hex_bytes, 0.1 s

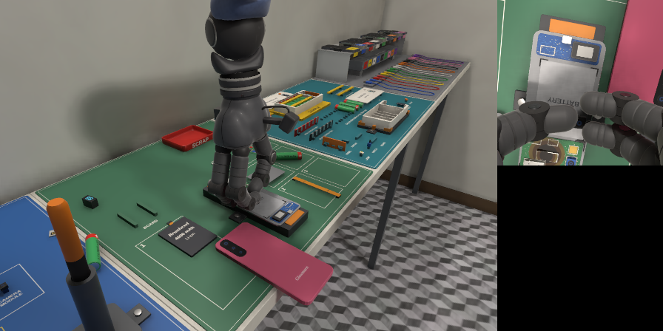R 5 313 449, 8 100 -4, -52 1 -86, 2, tips 0 -14 159, 15 9 159, -15 13 161. Base. Camera 349, 0 49 87, 100 -1 0

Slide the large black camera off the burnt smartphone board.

85E810827800800800FFF800800800800800800800800800800800800
